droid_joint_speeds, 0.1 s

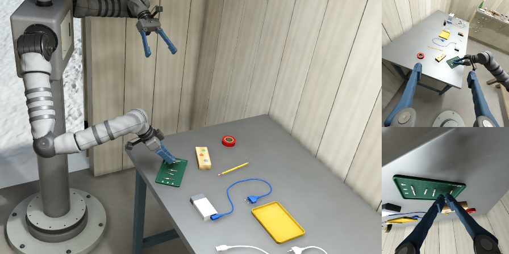R joints 11 41 -7 107 -163 86 159, 586 -372 40, 59 14 -79, -23 97 0, 2. L joints 77 36 -61 125 -136 75 18, 512 -41 356, 47 -69 -55, -78 -62 11, 124. Camera 535 -1818 1189, 7 83 -56, 99 -1 11

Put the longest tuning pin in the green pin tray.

[-0.02, -0.03, 0.00, -0.03, -0.01, -0.04, -0.01, 1.00, 0.00, 0.00, 0.00, 0.00, 0.00, 0.00, 0.00, 0.00]
